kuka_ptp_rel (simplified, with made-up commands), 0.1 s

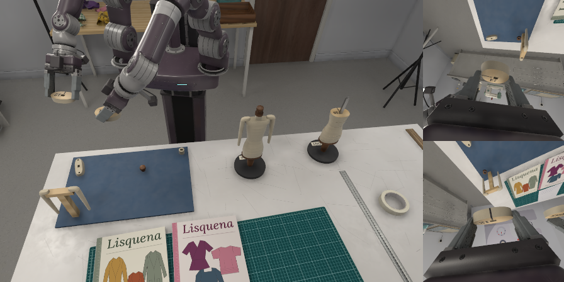R joints 19 -12 15 133 -101 -12 88, 424 -264 423, 68 -1 -74, 0 100 0, 79. L joints -17 30 3 88 -130 -59 82, 477 -97 422, -5 -67 -74, 100 0 -7, 55. Torso joints 875. Base. Camera 1073 301 975, -68 -8 -73, -12 99 1

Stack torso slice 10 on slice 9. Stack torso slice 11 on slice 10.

R: PTP_REL {A1 0.07, A2 -0.04, A3 0.03, A4 0.01, A5 0.01, A6 -0.06, A7 -0.06}
R: GRIP(73.7)
L: GRIP(50.6)
SET_base({forward -6.8, left 21.3, turn_left 0.43})
